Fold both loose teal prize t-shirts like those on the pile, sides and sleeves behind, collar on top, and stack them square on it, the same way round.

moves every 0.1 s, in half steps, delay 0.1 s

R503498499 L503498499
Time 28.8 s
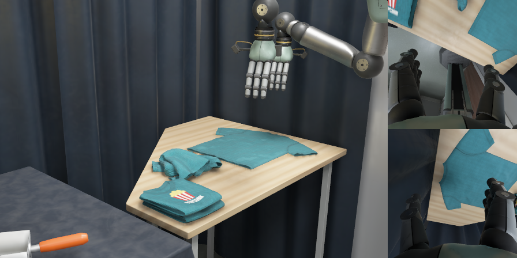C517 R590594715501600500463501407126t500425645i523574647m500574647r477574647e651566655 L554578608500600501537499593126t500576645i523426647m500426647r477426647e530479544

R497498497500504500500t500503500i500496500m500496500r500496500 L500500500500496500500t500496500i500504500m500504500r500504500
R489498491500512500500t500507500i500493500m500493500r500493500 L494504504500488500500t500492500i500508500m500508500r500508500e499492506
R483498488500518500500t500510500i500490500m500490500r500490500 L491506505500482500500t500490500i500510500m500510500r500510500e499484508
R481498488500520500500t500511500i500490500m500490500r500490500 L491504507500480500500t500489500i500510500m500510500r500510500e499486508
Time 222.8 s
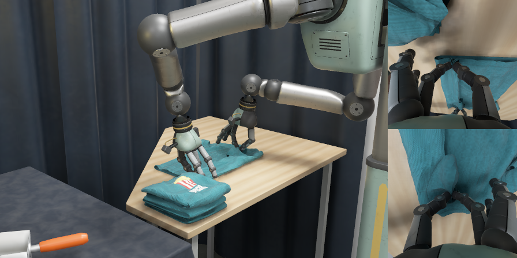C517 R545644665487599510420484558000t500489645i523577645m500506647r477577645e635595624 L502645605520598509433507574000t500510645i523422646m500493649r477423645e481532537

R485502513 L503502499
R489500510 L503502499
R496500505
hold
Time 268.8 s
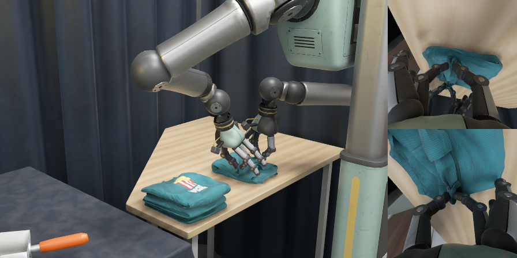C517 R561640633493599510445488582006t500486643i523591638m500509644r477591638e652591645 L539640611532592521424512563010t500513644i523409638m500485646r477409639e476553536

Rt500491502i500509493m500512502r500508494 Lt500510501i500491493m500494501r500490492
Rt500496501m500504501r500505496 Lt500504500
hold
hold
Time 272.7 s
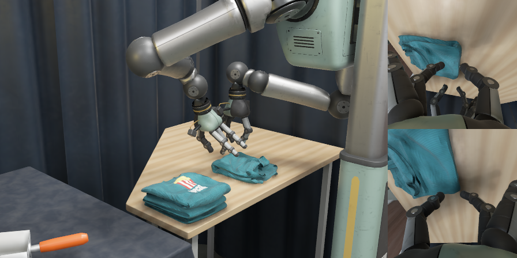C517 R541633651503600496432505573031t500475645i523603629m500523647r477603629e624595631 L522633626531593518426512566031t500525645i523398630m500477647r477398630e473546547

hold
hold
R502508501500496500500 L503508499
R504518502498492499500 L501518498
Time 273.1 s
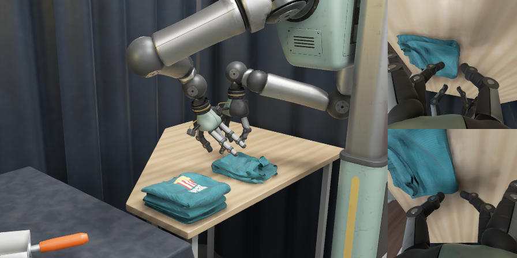C517 R541633651503600496432505573031t500475645i523603629m500523647r477603629e624595631 L521633626531593519426512566031t500525645i523398630m500477647r477398630e473546547

R504526502498490499500 L501526498499500502500
R502532501501488498500 L501532498
R502534501501488498500 L503534499499500502500
R502534501500490500500 L502534501
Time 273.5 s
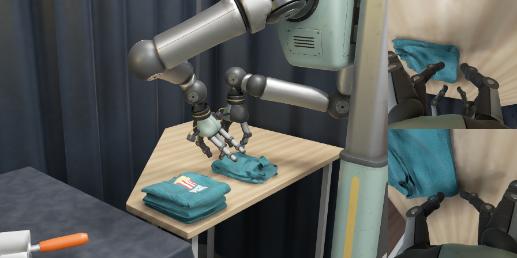C517 R541639652505600496426507567031t500475645i523603629m500523647r477603629e624595630 L521639626530594518426511566031t500525645i523398630m500477647r477398630e474549547

R503534499 L503534499
R503532499 L503532499
R503526499 L503526499e504506511
R503520499 L503520499
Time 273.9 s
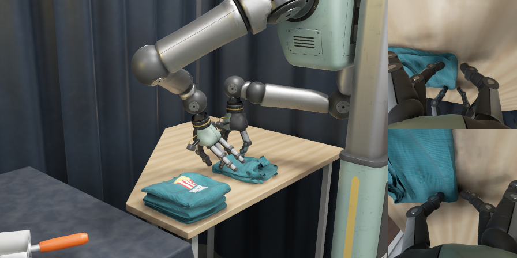C517 R541647652506600496424507564031t500475645i523603629m500523647r477603629e625595630 L521647626530594518426511566030t500525645i523398630m500477647r477398630e476552548

R502512501 L500512500
hold
R502506501 Lt500500501
R502506501500500500500 L501508498497500501500
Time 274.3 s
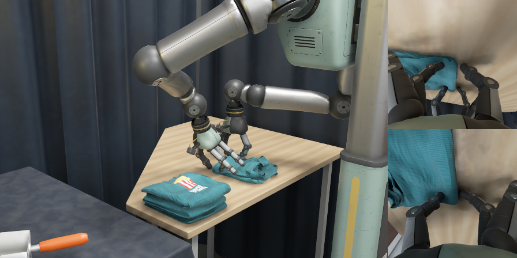C517 R541648652505600496424507564031t500475645i523603629m500523647r477603629e624595630 L521648626530594518426511566030t500524644i523398630m500476646r477398630e476552549

Rt500501500
Lt500501501
Rm500498500 Lt500499500m500502500
R504504500t500504500m500495500 L503508497t500496500m500505500
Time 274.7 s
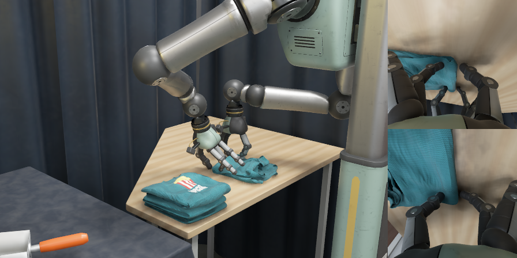C517 R541648652506600495424508564030t500475645i523603629m500523647r477603629e624595629 L521648626530594518426511566030t500524645i523398630m500476646r477398630e476552549

R505504498m500495500
Rm500495500 L504508495m500500501
R505504498t500504501m500495500 L504508495t500496500m500499500
R505504498t500499501m500495500 L504508495t500496500
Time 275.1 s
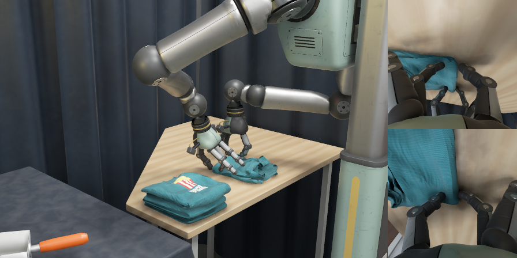C517 R542648651506600495424508564022t500478645i523603629m500517647r477603629e625595629 L521648626530594517426512566026t500520644i523398630m500477646r477398630e476552549

R505506498m500494500
R505506498t500498500m500494500 L507506494t500496501
R508506497m500494500 Lm500498501
R509506495501500503500m500494499 L507506494t500496500
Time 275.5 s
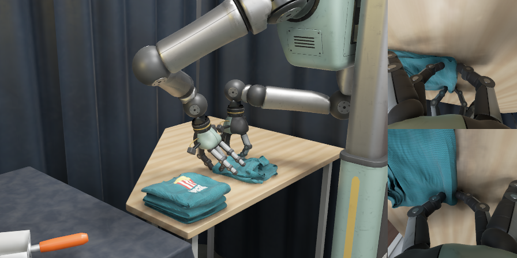C517 R542648651506600495424507564016t500479644i523603629m500512647r477603629e626595629 L522648626530594518426511566022t500517645i523398630m500477645r477398630e476552549

R509504495503500503500m500494500 Lt500495500
R506504496505500504500m500494500 Lt500495500
R505504498506500507500m500494500 Lt500495500
R505504498508500508500m500493499 Lt500495500
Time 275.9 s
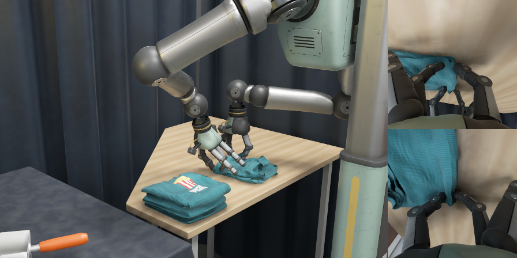C517 R542648651502600498424503564011t500479644i523603629m500507648r477603629e629595630 L522648626530594518425511566018t500512645i523398630m500477645r477398630e476552549

R505504498508500508500t500499501m500496498 L504504495497502497500t500495500
R505504498506500507500t500509497i500498502m500482490r500498501 Lt500495500
R505506498505500509500t500520493i500495504m500469479r500495504 L503504497497502497500t500495500
R504506500507500509500t500526488i500493506m500462471r500494505 L503502497497502497500t500495500
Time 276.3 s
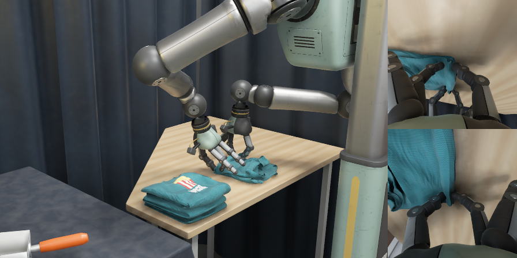C517 R543648650497600502424496564005t500480643i523601631m500502645r477600631e633595632 L522648626532593516427514566015t500508645i523398630m500476646r477398630e476552550

R504504500508500508500i500493505m500464473r500494505 L503502497496502498500t500494500
Ri500494505r500494505 Lt500498499m500501500
Rt500524489i500494505r500493505 L503502499498500499500t500489494i500501501m500517495r500502502
Ri500493504r500493505 Lt500480488i500504503m500532487r500505504
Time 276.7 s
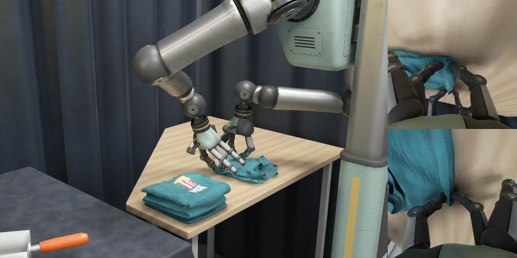C517 R543648650494600505424492564004t500481643i523594637m500502645r477593637e636595634 L522648626534593514427516567010t500504645i523398630m500477646r477398630e476552551

Ri500495504r500493504 Lt500475483i500507506m500540479r500506505
Ri500496503r500493504 Li500507505m500537481r500506505
Ri500494503r500494503 Li500506505m500536481r500506505
R502498501i500497501r500494503 L501494498i500507505r500506505
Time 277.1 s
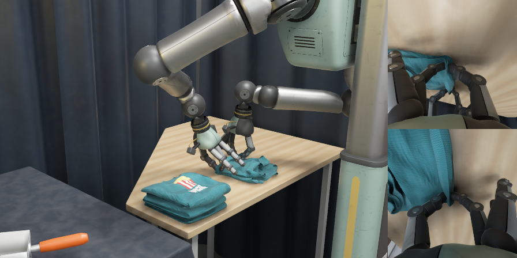C517 R543648650494600505424492564004t500481643i523587641m500502645r477585642e636595634 L523648625534593514427517567003t500501643i523406636m500481644r477404635e476552551

R503488499i500499500r500494503 L499486497i500507504r500507505
R501482498i500497501r500494503 L499480497i500505503
R502478496i500495503 L502476496i500505503
R502476496 L503476497i500506503r500502501
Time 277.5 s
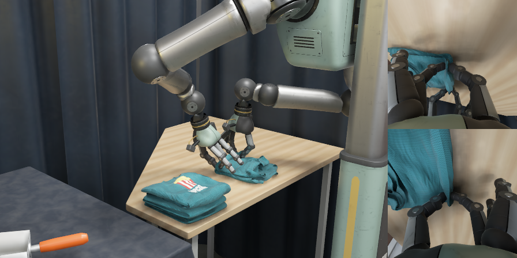C517 R543644650494600506424492564003t500481643i523583643m500502645r477579645e636595634 L522644625534593514427516567003t500501643i523413641m500481644r477411640e475550550

R503474497i500496502 L503476497r500502501
R503476497i500498501 L503476497i500504502r500502501
R502476496i500499500 L503478497i500504502r500503502
R501482498i500499500 L501484498i500504502r500504502
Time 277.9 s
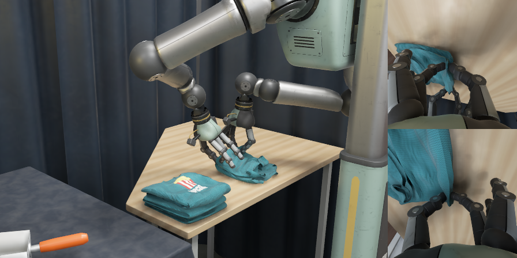C517 R543639649493600506424491564003t500481643i523579645m500502645r477578645e635595635 L523640624534593514427516567003t500501643i523419644m500481644r477413641e474548549

hold
Ri500499500 Lr500502501
R503500499 Lr500502501
Li500501500r500503501
Lr500502501
Lr500502501
Lr500503501
Lr500502501
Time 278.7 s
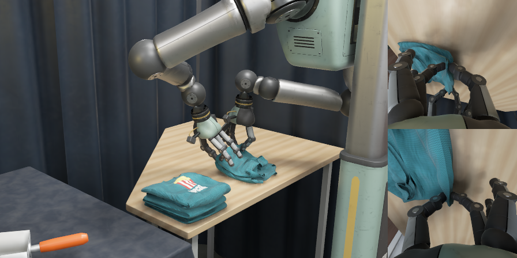C517 R543638649494600506424491564003t500481643i523578645m500502645r477578645e635595635 L522639624534593514427516567003t500501643i523423645m500481644r477421645e474548549

R503496499499500502500 L501496498502500501500
R502486496500500504500 L501486498504500506500r500501500
R499476493501502507500 L500474496509500510500
R499466493502502510500 L497464492511500514500
R498460490503502512500 L496458489514500517500
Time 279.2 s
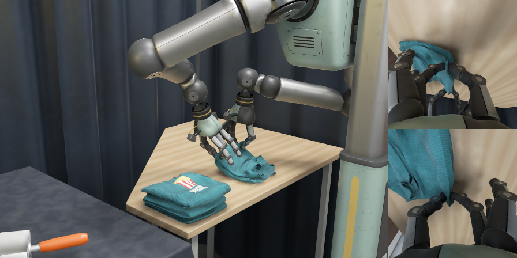C517 R543635648490599506425488565003t500481643i523578645m500502645r477578645e637595635 L522635624529594518427510567003t500501643i523423645m500481644r477422645e472546545

R496456489503502514500 L495454491516500518500
R496454489501502513500 L495454491516500518500
R498454490501502513500 L495454491515502520500
R498454490503502514500 L496454489515502520500
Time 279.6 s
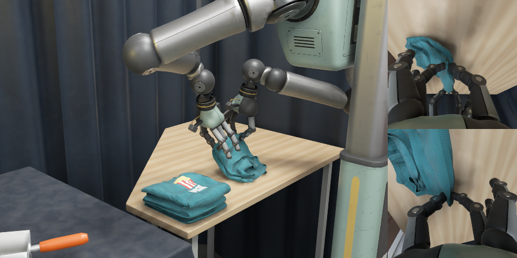C517 R541625646480598508427480566003t500481643i523578645m500502646r477578645e639595637 L520625622516594529427492567003t500501643i523423645m500481644r477422645e471542538

R498454490503502514500 L495454491515500520500
R498454490503502514500 L495454491515500520500
R496458489502502512500 L497456492514500517500
R498462490502502512500m500464472 L497462492513500515500
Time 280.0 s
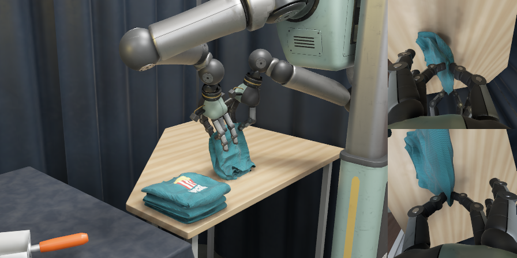C517 R540616644471595510431472566003t500482643i523578645m500502646r477578645e641594641 L518616620504592539429475566002t500501643i523423645m500481644r477422645e470539533

R499470493500502509500e500500504 L496470494511500514500
R500478496501500507500e498500499 L500478496507502509500t500477485
hold
L502496501501500503500
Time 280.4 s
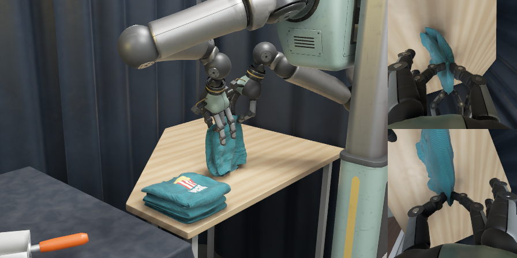C517 R539610643465593512433466566003t500482643i523578645m500502646r477578645e641594643 L517610619496588546432463564002t500502643i523423645m500481644r477422645e470537530

hold
hold
hold
R503498499 L503498499
R503490499e496492498 L503490499e499486497
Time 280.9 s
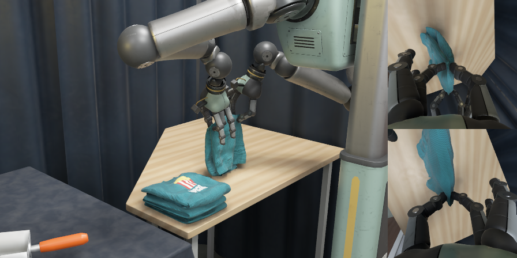C517 R539609643464593512433466566003t500482643i523578645m500502646r477578645e641594643 L517609619495588547433462564002t500502643i523423645m500482644r477422645e470537530

R503476499e496478498 L503476499e499472497
R503464499e496464498 L503464499e499462497
R503452499e494460498 L503452499500500500500e499456502
R503448499e492460499 L503448499e498454504
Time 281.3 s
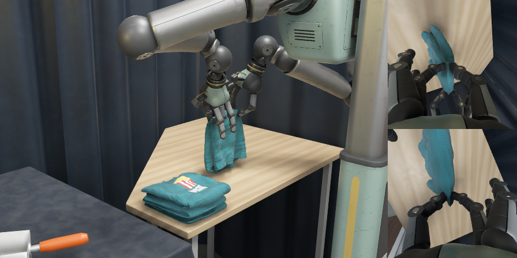C517 R539602643464593512433466566003t500482643i523578645m500502646r477578645e641587643 L517602619495588547433462564002t500502643i523423645m500482644r477422645e469530530

R502454501e494462499 L503452499e498456504
R502458501e496460498 L502456501e499458502
R502462501e499460497 L502462501e500462500
R503460499e498460499 L503462499e500462500
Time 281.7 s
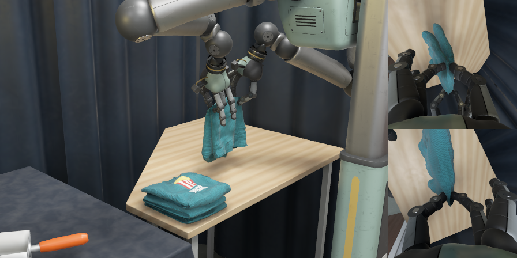C517 R539592643464593512433466566003t500482643i523578645m500502646r477578645e640578643 L517592619495588547433462564002t500502643i523423645m500482644r477422645e469520530

R503460499e498462499 L503462499e500462500
R503460499e498460499 L503460499e500462500
R503462499e499460497 L503462499e501462498
R503472499e504460500 L503470499e502468494
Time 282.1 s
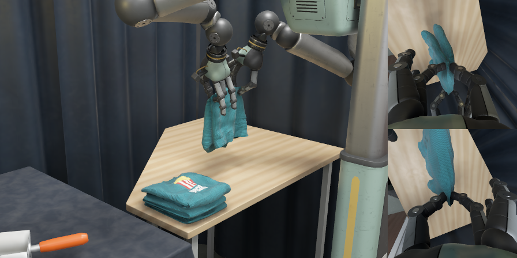C517 R539584643464593512433466566003t500482643i523578645m500502646r477578645e640570643 L517584619495588547433462564002t500502643i523423645m500482644r477422645e469512530

R503484499e504472500 L502484501e504480495
Re501490498
hold
R502498501
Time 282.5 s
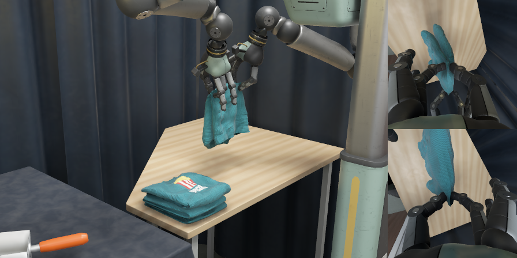C517 R539582643464593512433466566003t500482643i523578645m500502646r477578645e641566643 L517582619495588547433462564002t500502643i523423645m500482644r477422645e470509530

hold
hold
hold
hold
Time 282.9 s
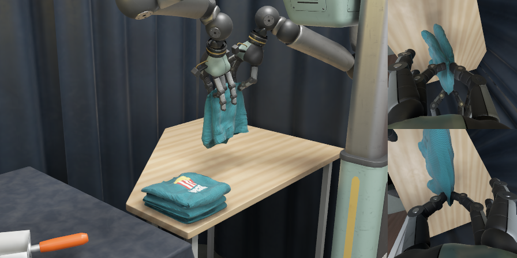C517 R539582643464593512433466566003t500482643i523578645m500502646r477578645e641566643 L517582619495588547433462564002t500502643i523423645m500482644r477422645e470509530

hold
hold
hold
hold
hold
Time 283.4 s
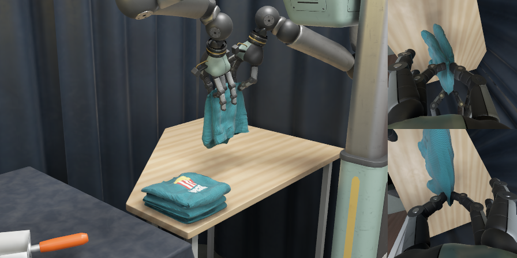C517 R539582643464593512433466566003t500482643i523578645m500502646r477578645e641566643 L517582619495588547433462564002t500502643i523423645m500482644r477422645e470509530

hold
hold
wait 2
B500501500
B495507500
